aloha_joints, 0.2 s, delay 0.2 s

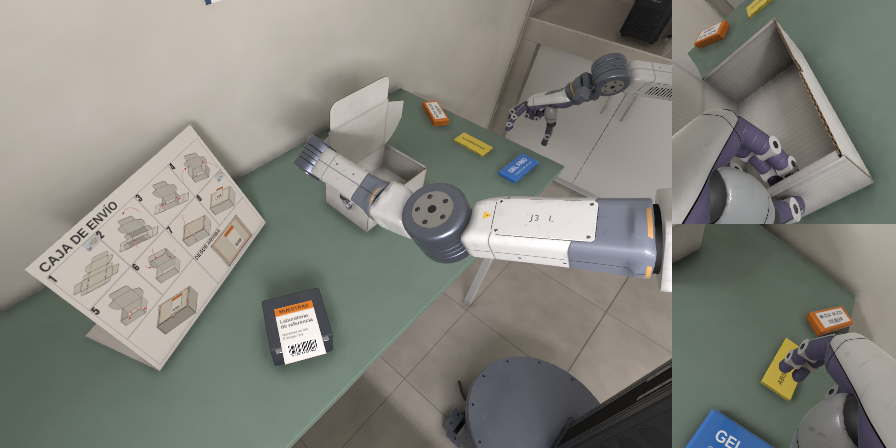R joints 15 62 -28 122 42 -62 44, 486 -274 133, 1 12 -99, 100 7 2, 85, tips 16 -3 125, 24 97 125, 6 97 125, -10 40 66, -21 39 60. L joints 64 21 -60 32 99 -74 -87, 670 209 63, 0 0 -100, -9 100 0, 4, tips 15 -35 124, 24 -54 125, 6 -55 125, -10 -40 64, -21 -39 58. Torso joints 811. Base. Camera 185 711 764, 49 -45 -75, -68 -73 0
[1.113, 0.375, -1.050, 0.554, 1.724, -1.298, -1.525, 0.04, 0.015, -0.035, 0.124, 0.024, -0.054, 0.125, 0.006, -0.055, 0.125, -0.010, -0.040, 0.064, -0.021, -0.039, 0.058, 0.264, 1.074, -0.497, 2.131, 0.725, -1.080, 0.761, 0.89, 0.016, -0.003, 0.125, 0.024, 0.097, 0.125, 0.006, 0.097, 0.125, -0.010, 0.040, 0.066, -0.021, 0.039, 0.060, 0.811, 0.000, 0.000, 0.000]

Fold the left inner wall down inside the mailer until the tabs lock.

[1.024, 0.566, -1.116, 0.963, 1.726, -1.142, -1.227, 0.00, 0.020, -0.071, 0.106, 0.020, -0.038, 0.117, 0.005, -0.038, 0.116, -0.010, -0.040, 0.060, -0.021, -0.040, 0.054, 0.111, 1.045, -0.500, 2.051, 0.570, -0.943, 0.848, 0.89, 0.016, -0.003, 0.125, 0.023, 0.098, 0.125, 0.006, 0.097, 0.125, -0.010, 0.040, 0.066, -0.021, 0.039, 0.060, 0.811, 0.000, 0.000, 0.000]
